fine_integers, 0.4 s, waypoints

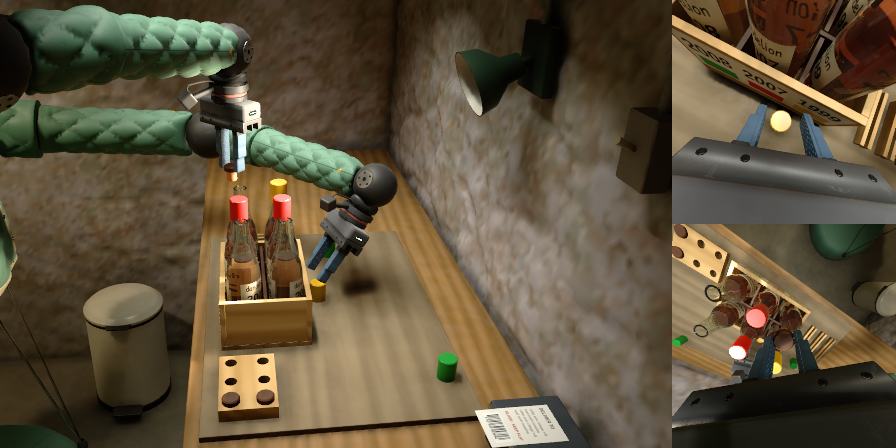R 648 -185 314, -1 0 -100, -66 75 0, 27. L 812 -202 80, -57 -12 -81, -20 98 0, 47. Camera 583 -1369 756, 20 88 -43, 98 -21 3
64841,-18534,31441,10982,-29353,13,2688,81246,-20197,7984,2486,-25118,814,4731

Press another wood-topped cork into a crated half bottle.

66407,-15606,29725,10995,-29407,-23,148,81230,-20249,7962,2471,-25124,774,4731
